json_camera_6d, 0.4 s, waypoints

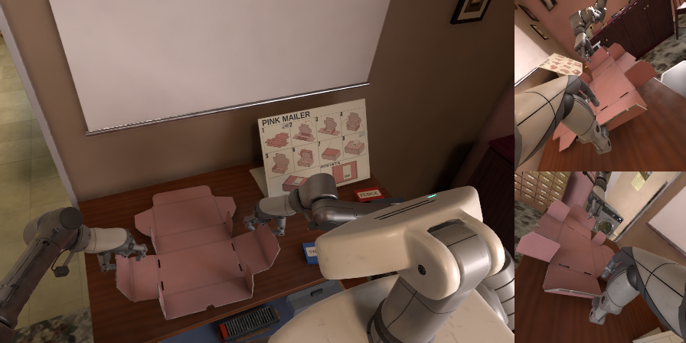R 14 176 1105, -22 70 68, -97 -25 -7, 28, tips 15 19 122, 17 81 123, 6 47 80, -10 44 71. L -341 244 1002, 9 68 73, -91 35 -21, 30, tips 14 -18 122, 17 -80 124, 6 -47 80, -11 -43 71. Base. Camera 1745, 6 -73 -68
{"right": {"position": [0.014, 0.176, 1.105], "rotation": [-0.122, 0.674, -0.729, -0.967, -0.247, -0.066], "gripper": 0.028, "thumb": [0.015, 0.019, 0.122], "index": [0.017, 0.081, 0.123], "middle": [0.006, 0.047, 0.080], "ring": [-0.010, 0.044, 0.071]}, "left": {"position": [-0.341, 0.244, 1.002], "rotation": [0.400, 0.648, -0.648, -0.912, 0.352, -0.211], "gripper": 0.030, "thumb": [0.014, -0.018, 0.122], "index": [0.017, -0.080, 0.124], "middle": [0.006, -0.047, 0.080], "ring": [-0.011, -0.043, 0.071]}, "base": [0.000, 0.000, 0.000]}

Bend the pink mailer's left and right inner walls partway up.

{"right": {"position": [0.013, 0.176, 1.105], "rotation": [-0.126, 0.673, -0.729, -0.967, -0.248, -0.062], "gripper": 0.028, "thumb": [0.015, 0.021, 0.123], "index": [0.016, 0.081, 0.123], "middle": [0.006, 0.047, 0.080], "ring": [-0.010, 0.043, 0.071]}, "left": {"position": [-0.342, 0.244, 1.002], "rotation": [0.403, 0.643, -0.652, -0.911, 0.353, -0.215], "gripper": 0.027, "thumb": [0.014, -0.021, 0.122], "index": [0.016, -0.080, 0.124], "middle": [0.006, -0.047, 0.080], "ring": [-0.011, -0.043, 0.071]}, "base": [0.000, 0.000, 0.000]}
